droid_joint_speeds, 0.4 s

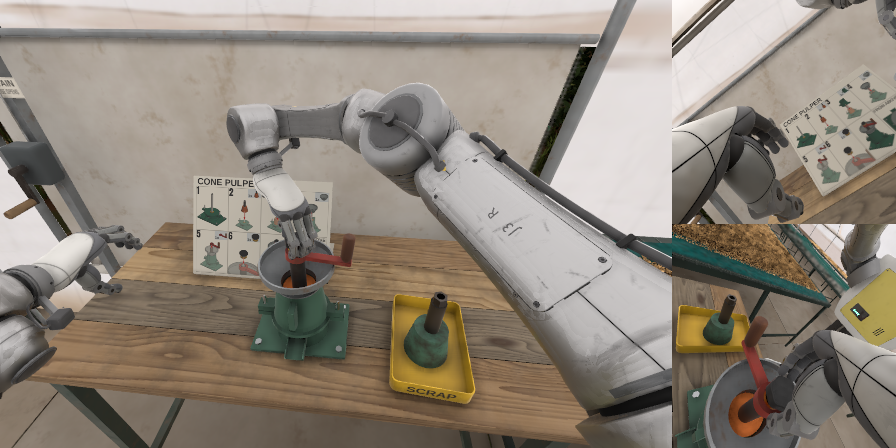R joints 106 14 -119 37 -38 113 5, 631 -1 1151, 0 2 -100, -89 -46 -1, 53, tips 13 16 134, 25 85 135, 6 85 135, -11 86 132. L joints 11 57 -13 127 25 -46 38, 636 335 1122, 54 -15 -83, -80 21 -56, 69, tips 12 -8 134, 25 -94 135, 6 -94 135, -11 -94 131. Torso joints 822. Base. Head -9 36. Camera 144 -10 1537, 80 -12 -58, -15 -99 0

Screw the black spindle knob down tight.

[0.36, 0.09, 0.04, 0.79, -0.85, -0.52, -1.43, 0.49, 0.000, 0.000, 0.000, 0.000, 0.000, 0.000, 0.000, 0.000, 0.000, 0.000, 0.000, 0.000, 0.01, 0.00, 0.00, 0.00, 0.00, 0.00, 0.00, 0.33, 0.000, 0.000, 0.000, 0.000, 0.000, 0.000, 0.000, 0.000, 0.000, 0.000, 0.000, 0.000, 0.000, 0.000, 0.000, 0.000, 0.00, 0.00]
